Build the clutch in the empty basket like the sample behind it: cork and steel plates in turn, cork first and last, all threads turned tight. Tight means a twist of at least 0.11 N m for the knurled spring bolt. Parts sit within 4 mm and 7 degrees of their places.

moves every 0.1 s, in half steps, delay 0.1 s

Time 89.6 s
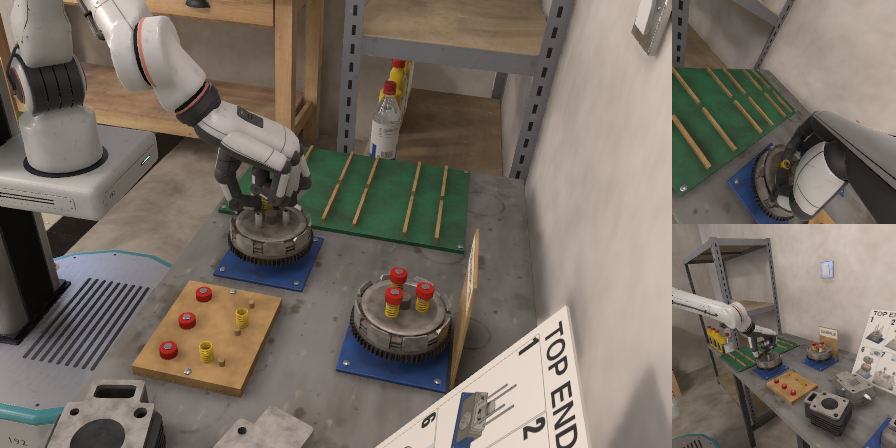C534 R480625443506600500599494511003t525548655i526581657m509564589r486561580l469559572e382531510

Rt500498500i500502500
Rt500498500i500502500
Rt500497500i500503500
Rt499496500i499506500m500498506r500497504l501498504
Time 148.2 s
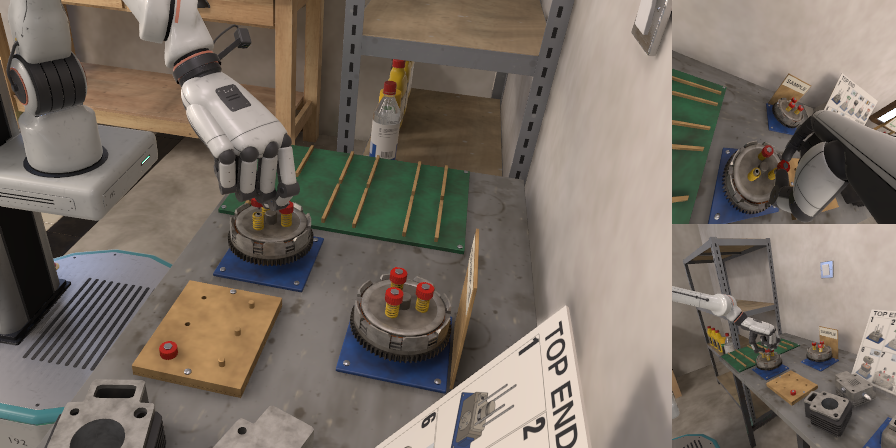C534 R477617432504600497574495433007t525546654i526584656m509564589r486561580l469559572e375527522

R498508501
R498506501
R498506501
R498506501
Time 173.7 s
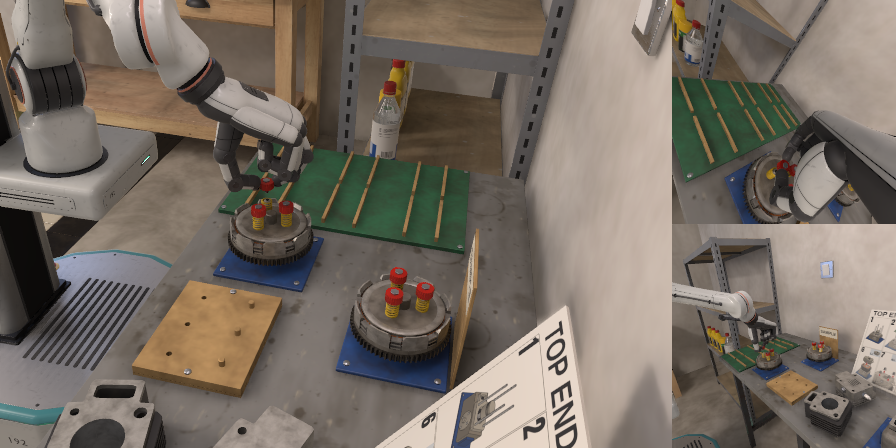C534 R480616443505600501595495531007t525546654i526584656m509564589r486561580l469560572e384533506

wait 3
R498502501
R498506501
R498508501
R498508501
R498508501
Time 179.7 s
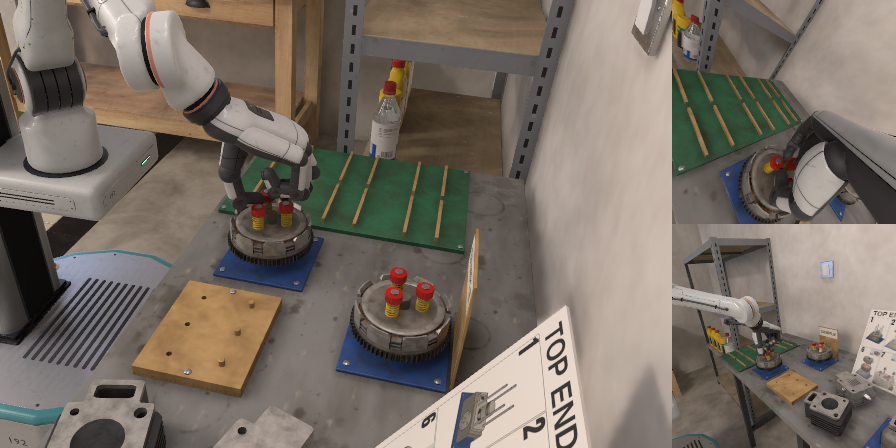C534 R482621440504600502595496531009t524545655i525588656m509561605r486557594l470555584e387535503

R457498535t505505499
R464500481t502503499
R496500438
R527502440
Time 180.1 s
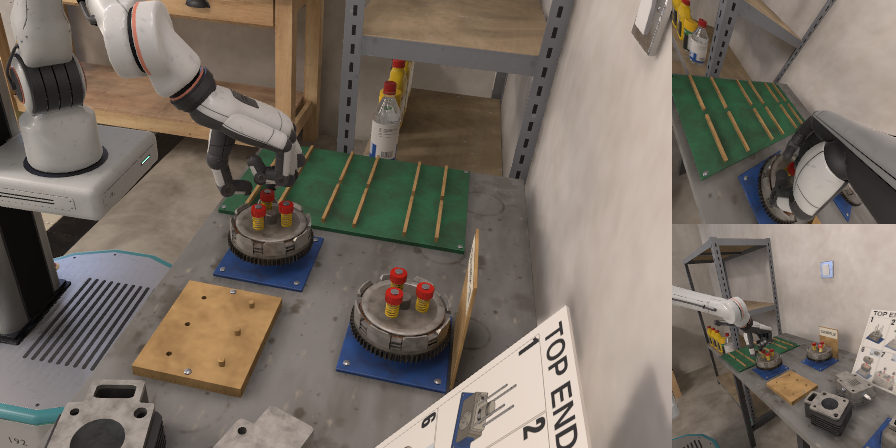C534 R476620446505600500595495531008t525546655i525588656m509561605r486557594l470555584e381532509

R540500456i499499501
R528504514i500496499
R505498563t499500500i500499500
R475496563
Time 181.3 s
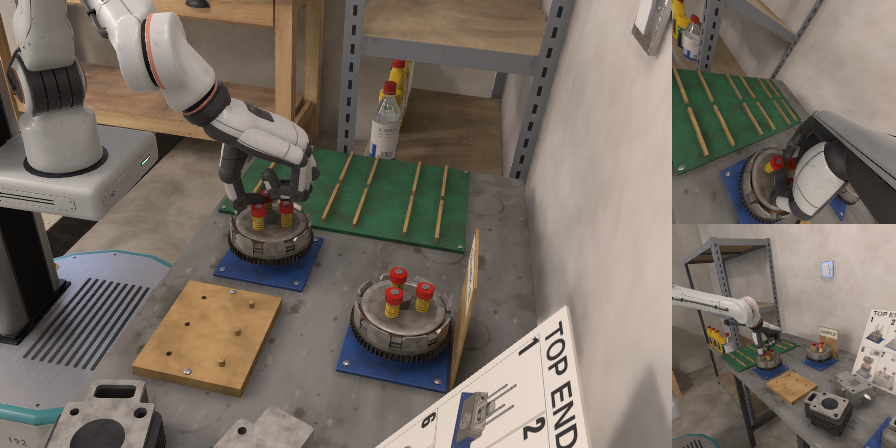C534 R482621440504600502595496531008t524545655i525588657m509561605r486557594l470555584e387535503

R456498533
R464500481
R496500438
R527500440
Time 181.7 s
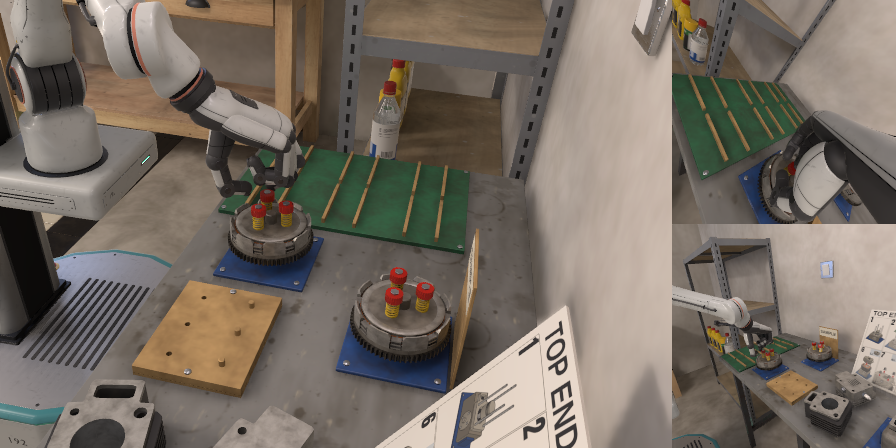C534 R476620446505600500595495531008t524546654i525588656m509561605r486557594l470555584e381532509

R540500456
R528504514
R504498562i500499500
R475494563
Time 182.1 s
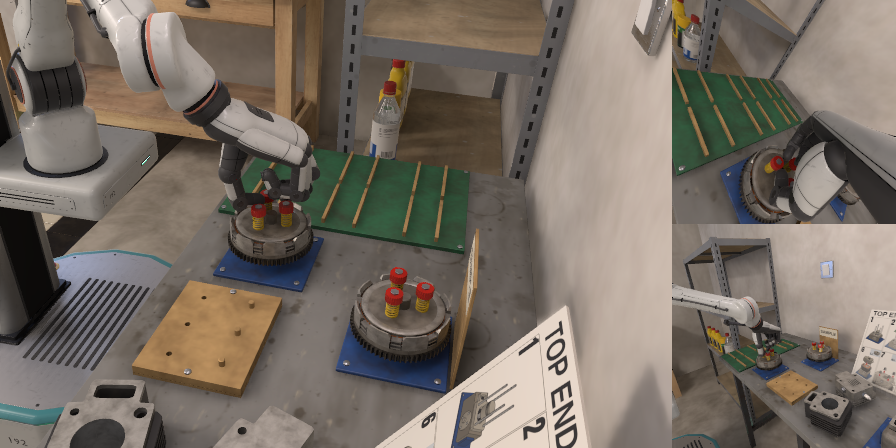C534 R482621439504600502595495531008t525545654i525588656m509561605r486557594l470555584e387535503

R456498536t504505499
R465500494
R498500471
R520502473
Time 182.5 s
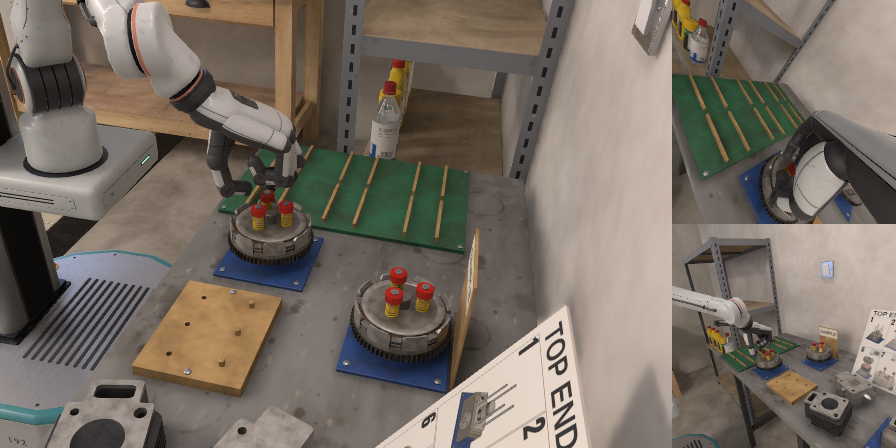C534 R476621447505600501595495531008t524546655i525588657m509561605r486557594l470555584e381531509

R519500481
R508500489
R501498497
R498498501
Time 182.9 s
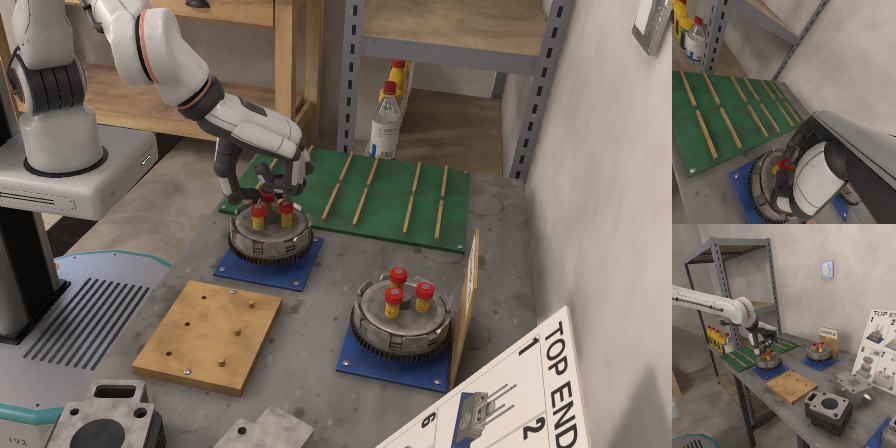C534 R479621443504600501595495531008t524546655i525588657m509561605r486557594l470555584e384534505

hold
hold
R491498480
R488496466502500499500
R502498478
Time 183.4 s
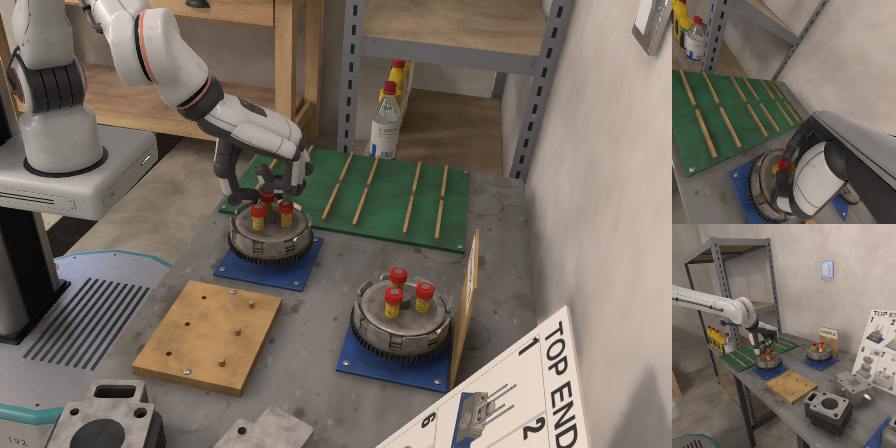C534 R479621443505600501595495531008t524546655i525588657m509561605r486557594l470555584e385534504

R521498509i501496498
R520498546i500497499
R504498562i500499500
R484496541
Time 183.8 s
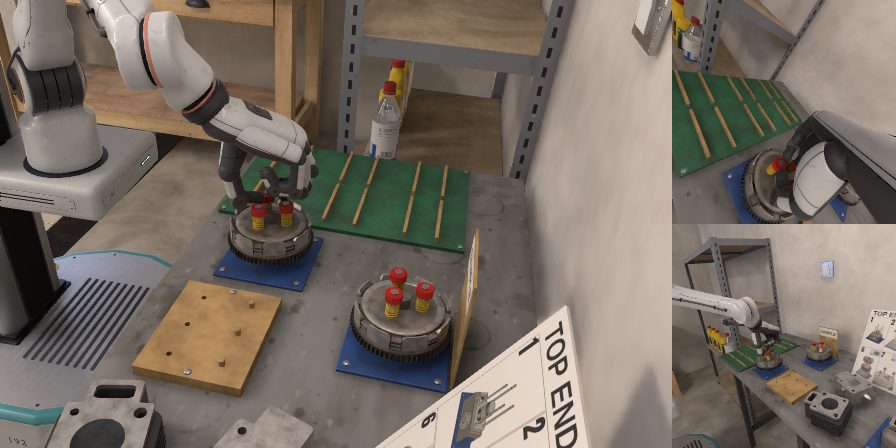C534 R481621442505600502595495531009t522544655i525587656m509561605r486557594l470555584e386535504

R472498504i500501500
R475498459
R494500442
R515500460i500497499
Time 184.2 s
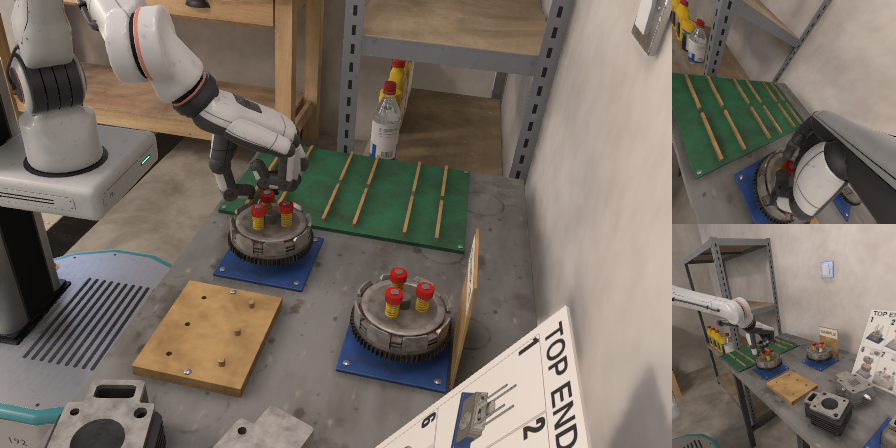C534 R477621444505600502595494531009t524546655i525590657m509561605r486557594l470555584e383533506

R524502498i500494498
R519498544i500496499
R504498562i500499500
R484498541499502498500
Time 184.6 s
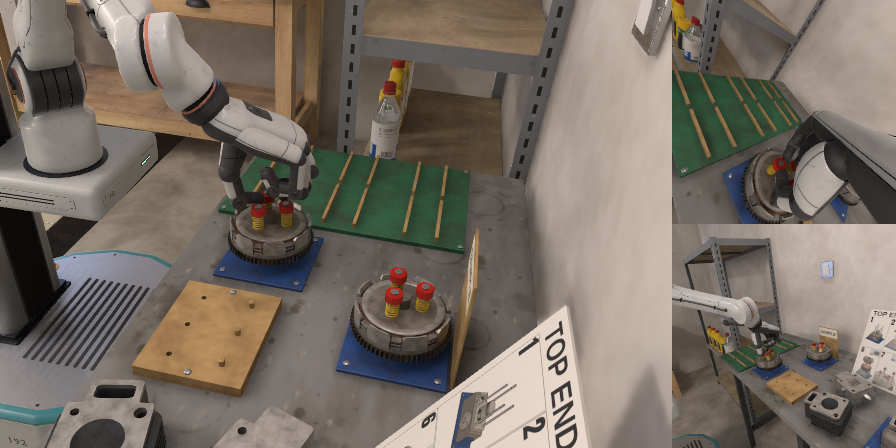C534 R481621442505600502595495531010t522544655i525587656m509561605r486557594l470555584e386535504

R474498503
R477498458
R493500440
R512502459
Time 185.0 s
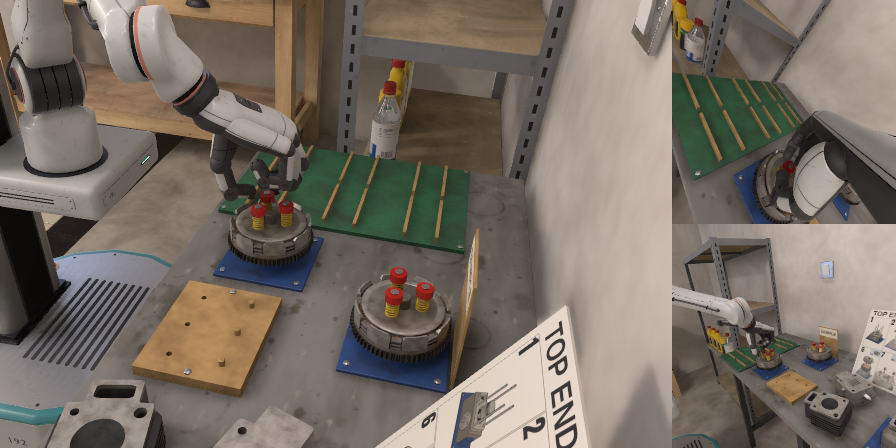C534 R478621444506600502595494531009t524546655i525590657m509561605r486557594l470555584e383533506

R522502499
R519498544i500497499
R504496562i500499500
R484496541
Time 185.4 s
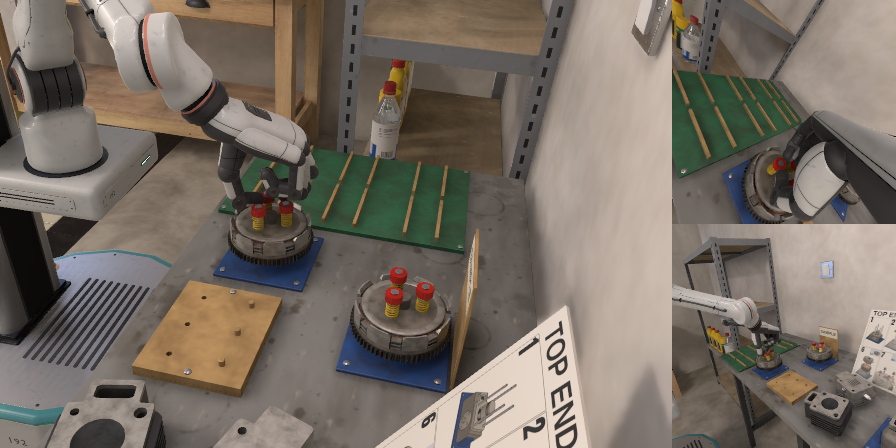C534 R481621442505600502595495531010t522544655i525588657m509561605r486557594l470555584e386534504

R474498503
R477498458
R493500440
R513502461
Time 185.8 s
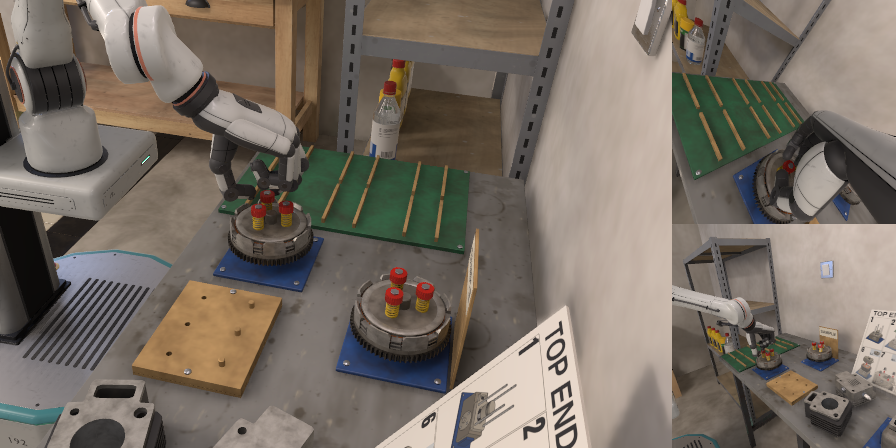C534 R478621444506600502595494531009t524546655i525590658m509561605r486557594l470555584e383533506

R524502498i501494497
R519498544
R504496562499498498500i500499500
R482496546499486498500i500500501
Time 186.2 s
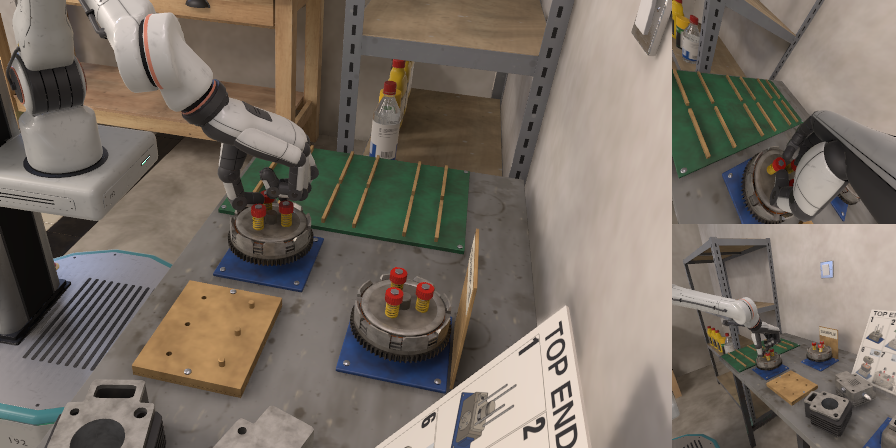C534 R481621442505600502595495531010t523544655i525587656m509561605r486557594l470555584e386534504

R472498515500474500500t503506498
R480500488501468502500t501502500
R501502481501468502500
R512502480501468502500t500499500
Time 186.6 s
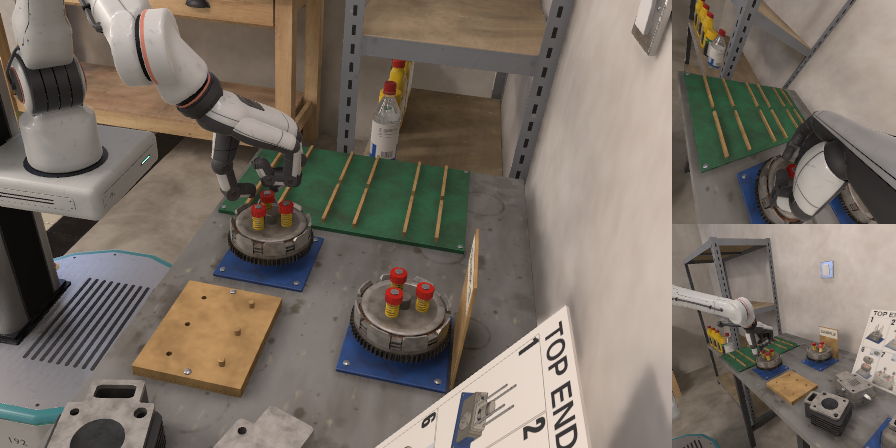C534 R477621446505600502589494545007t525546654i525587657m509561605r486557594l470555584e385534504

R511500483503468501500
R506500490502480499500
R501500497500494500500
hold
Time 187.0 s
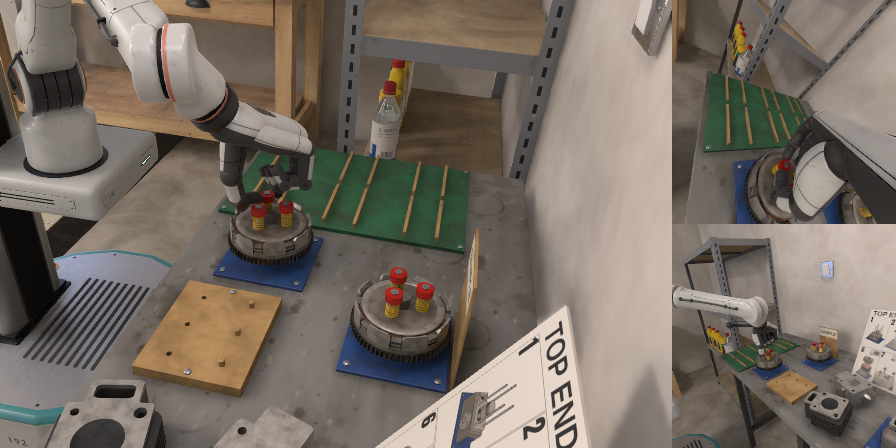C534 R480621443505600504578494563008t525545655i525587657m509561605r486557594l470555584e392541496

hold
Rt500503500i500497499
Rt500505500i501494499
Ri500499500
R499496503500502500500t500505497i501494497m500500499r500501498l501501499
R499498503500514500500t501512494i502488493m500500496r500500496l501501497
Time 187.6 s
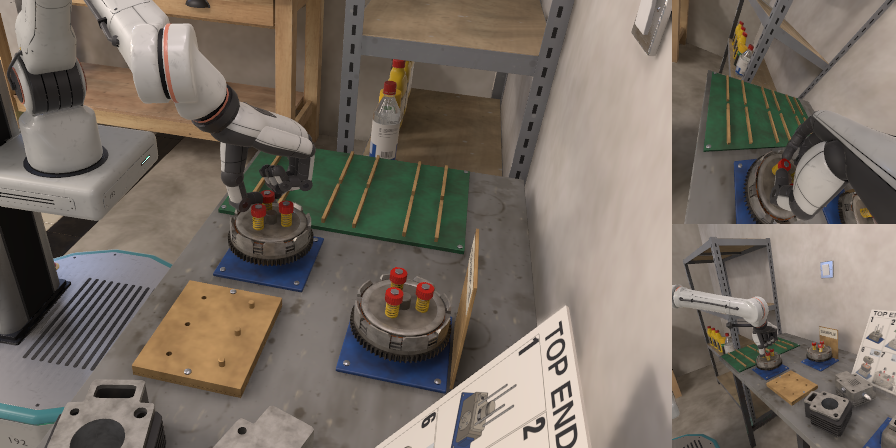C534 R480621443504600503578494563005t525547655i525586657m509561605r486557594l470555584e392541495

R496498502500526500500t502517491i503482490m500500495r500500496l501501496
R496496502500530500500m500500495r500500496l501501496
R498494501500532500500t503517493m500500495r500500496l501501496
R498494501499534498500i503484492m500500496r500500496
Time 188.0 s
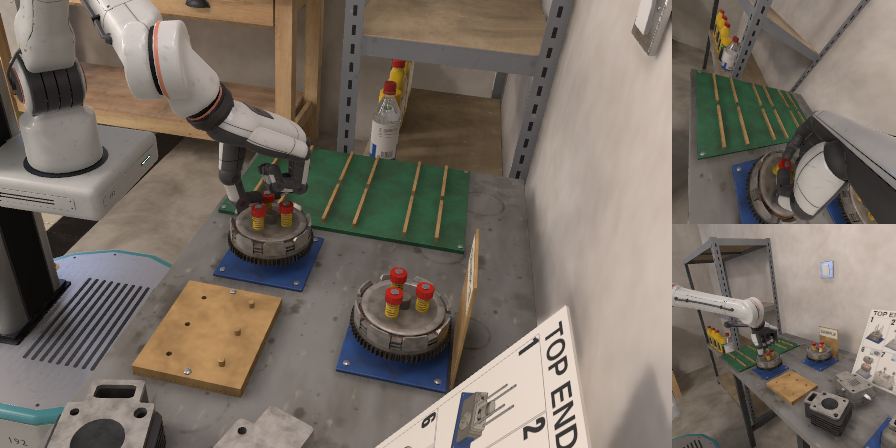C534 R480622443504600503585495553003t523549654i525585656m509562600r486557590l470556581e389538499

R496494500497532499500t504517492m500500496r500501496l500501497
R496494500497532499500m500500496r499501496l500501497
R497496499499532498500t505517492m500500496r499501496l500501497
R497494499499532498500t506517492m500501496r499501496l500501497
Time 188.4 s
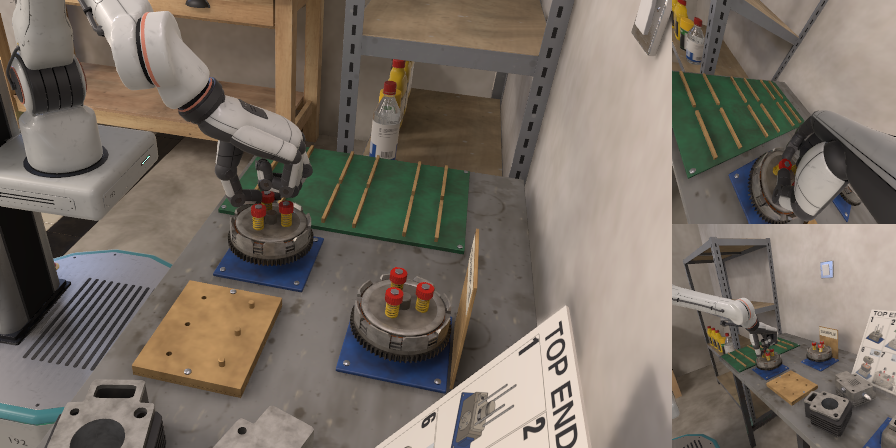C534 R479622443505600502596495528003t522549654i525585656m509562594r486558584l470558576e384533506

R497494499498532501500
R497494499498534501500m500502498r500502498l500501498
R496494500497534499500
R495494498499532498500
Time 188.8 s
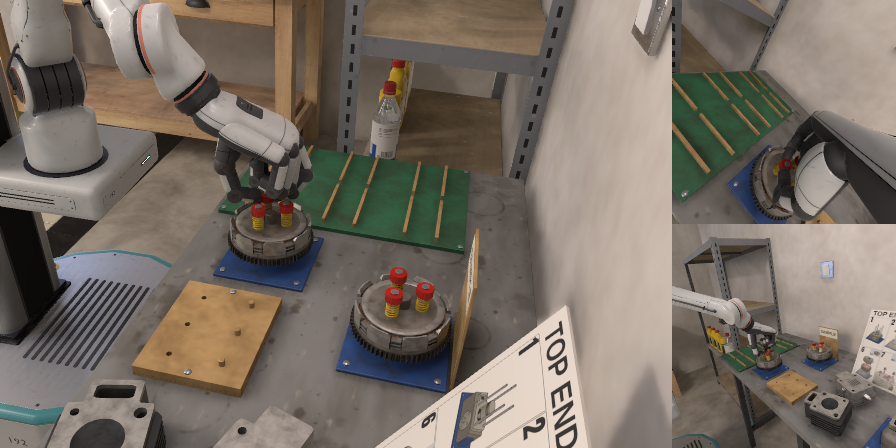C534 R479622443505600501600495508004t521549654i525585656m509563590r486558581l469559573e380530512

R496494497499530498500m500500499r499502499
R497494495497520499500
hold
hold
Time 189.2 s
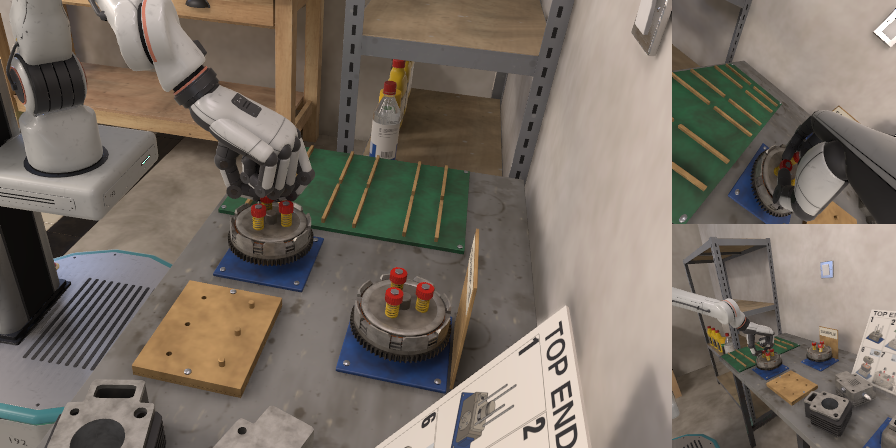C534 R479622444505600500599495485004t521549654i526584656m509564589r485561579l469560572e377528517

R498498501500500500500
hold
R497498499t508517492
hold
R498498501500500500500
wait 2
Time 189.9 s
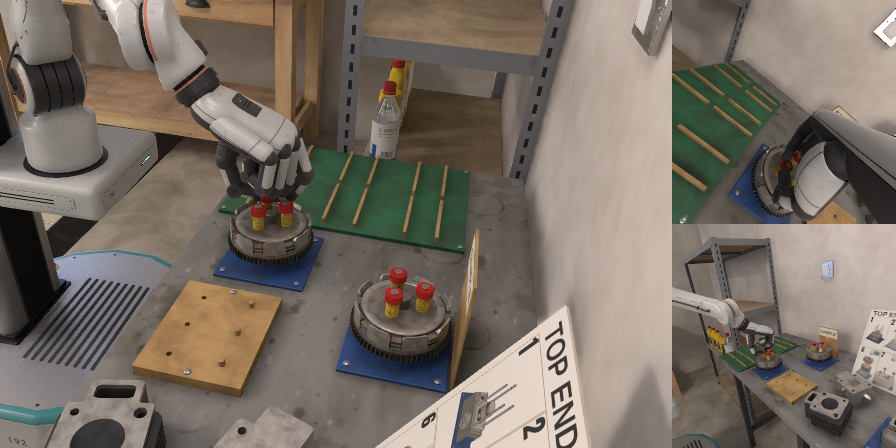C534 R479622444505600499599495486004t522549654i525584656m509564589r485561579l469560572e377528517

hold
Ri503485493
Rt504508497i501493497r501500500l499500500
Rt499500500i499500500
Rt500499500i500501500
Rt500499500i500501500
Rt501498500i500502500r499500500l501500500
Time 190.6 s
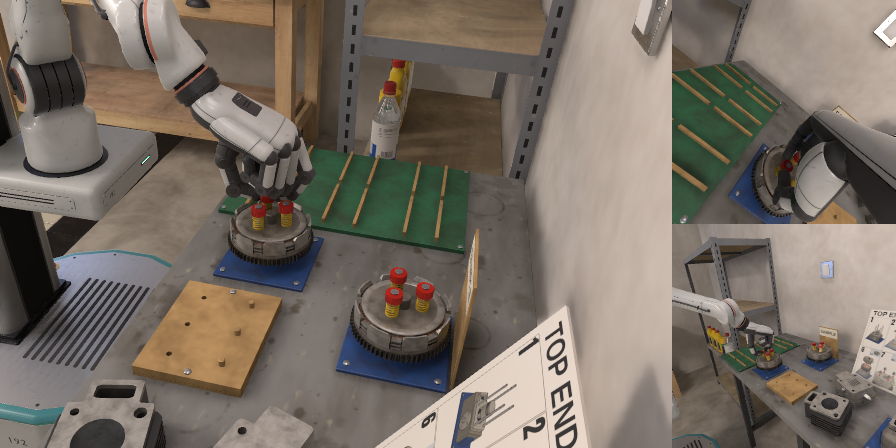C534 R479622444505600500599495485006t521547654i525586656m509564589r486561579l468560572e377528517

Rt500497500i499503500
Rt500496499i499503499
Rt500498499
Rt502499500m500499507r500497504l501498505
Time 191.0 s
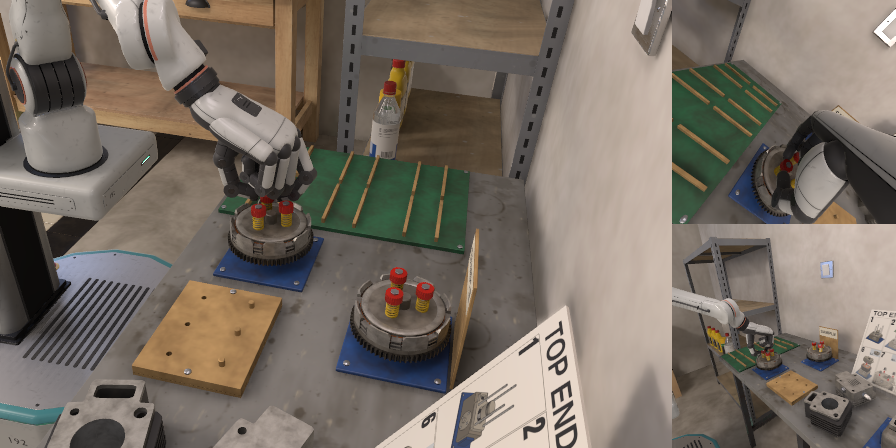C534 R479622444505600499599495485011t521544653i525589656m509564589r486561579l468560572e377528517

Rt502500501i500501501m500497510r500497509l501499505
Rt502499501m500499512r500500507l502496506
Rm499500509r500499504l501498506
Rr500500503l500500504
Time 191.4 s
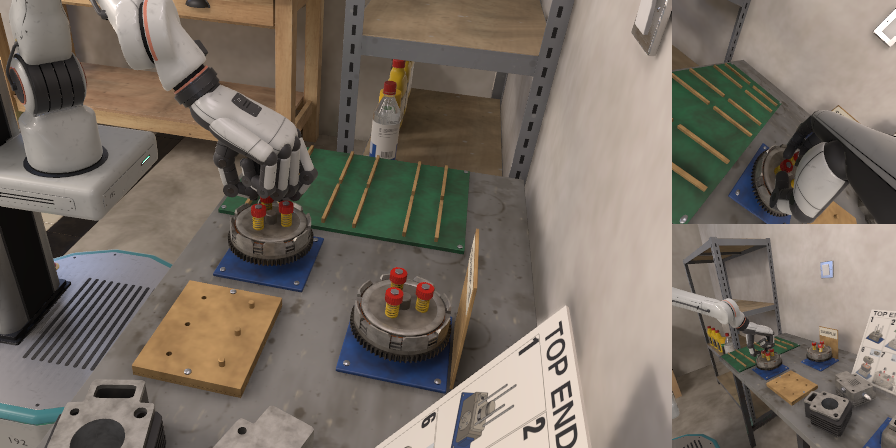C534 R479622444505600500599495485011t523543654i525590657m509561599r486558587l469557577e377528517

Rm500500503r500500503l500501504
Rm500500502r500500503
R499488498500502500500t500494501i499506500r500500503l501499503
R497472495t499489502i498511501l501499501
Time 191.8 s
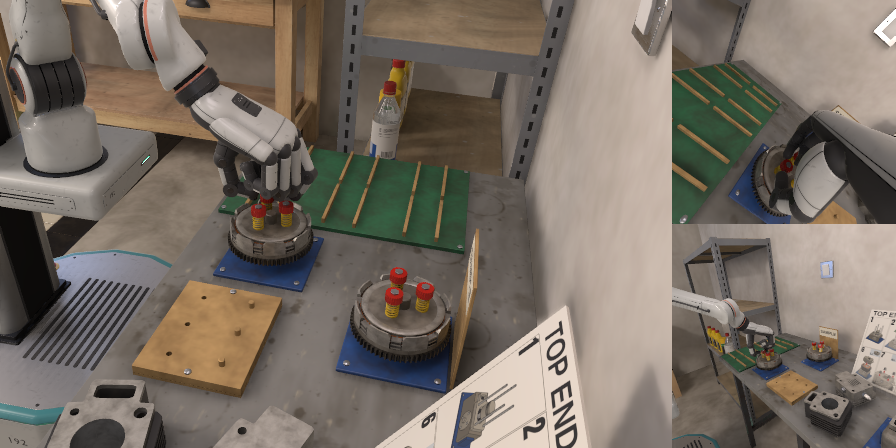C534 R479622444505600500599495485013t524542654i525591657m509561605r486558591l469557583e377528517

R494450497t496485511i497515511r500499502l501499501
R490430503t497486517i498512518
R481416515t499489517
R467418527499502503500i500503507
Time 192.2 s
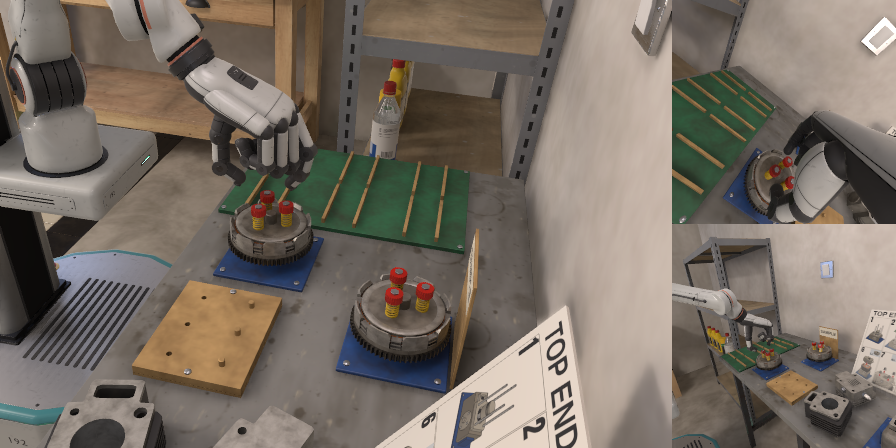C534 R478610443505600499599495484039t520525669i522609672m509562605r486557593l470555585e375528519

R451424540500502504500t501497504i500503503
R439438551
R436450553503502505500t501500500
R441458550t501500500
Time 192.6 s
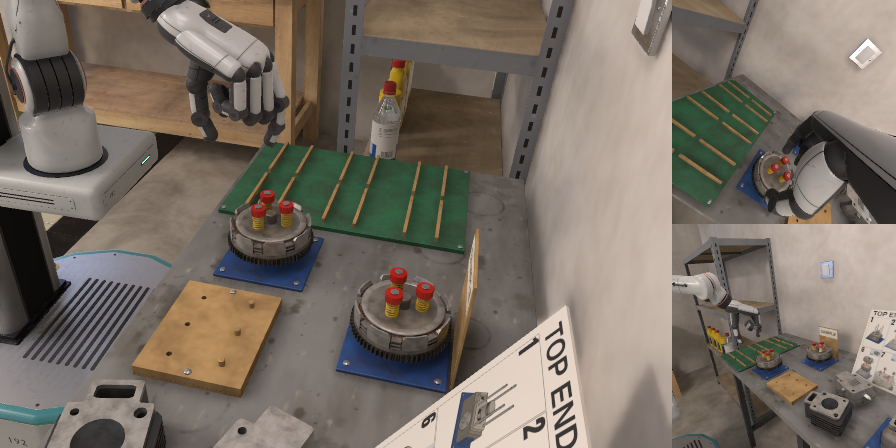C534 R469596451504600499598496483045t521520676i522612677m509562605r486557593l470555585e366525530

R453466539501500506500t500499500
R467478527501500506500t499500500
R484490516
R494496506
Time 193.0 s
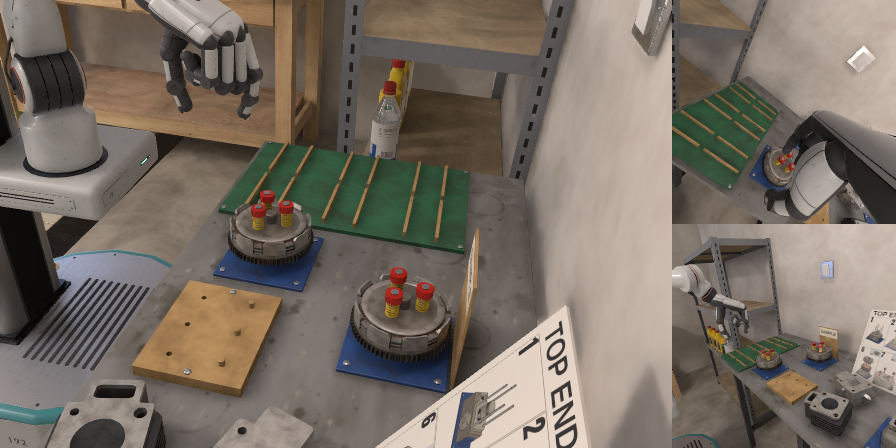C534 R458589459501600499598499481045t522520676i522612677m509562605r486557593l470555585e358525540

hold
hold
hold
hold
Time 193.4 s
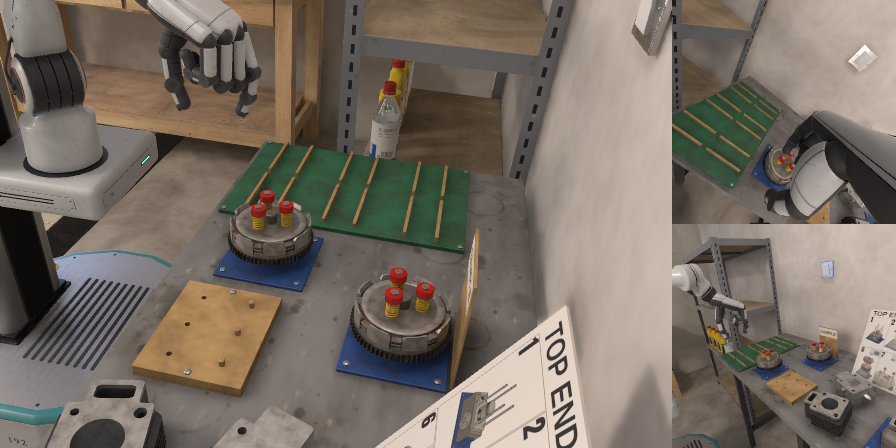C534 R457589460500600499598500481045t521520676i522612677m509562605r486557593l470555585e357525540

R500500500
hold
R500500500
hold
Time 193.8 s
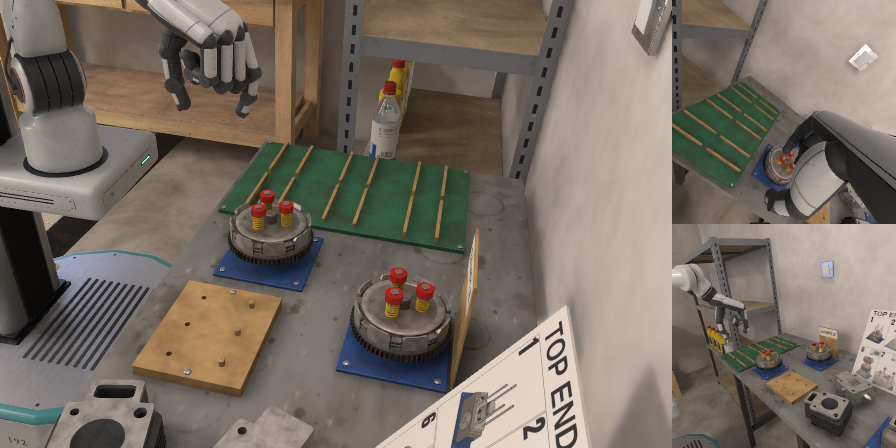C534 R457589460500600500598500482045t521520676i522612677m509562605r486557593l470555585e357525540

hold
hold
hold
hold
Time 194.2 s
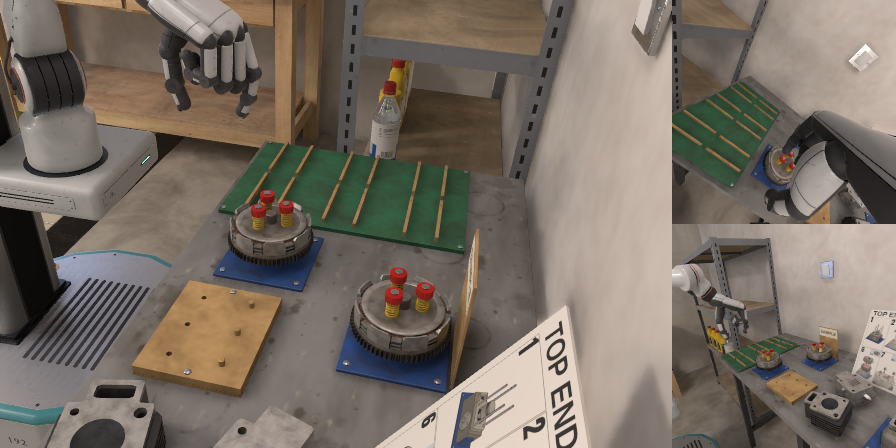C534 R457589460500600500598500482045t521520676i522612677m509562605r486557593l470555585e358525540

done
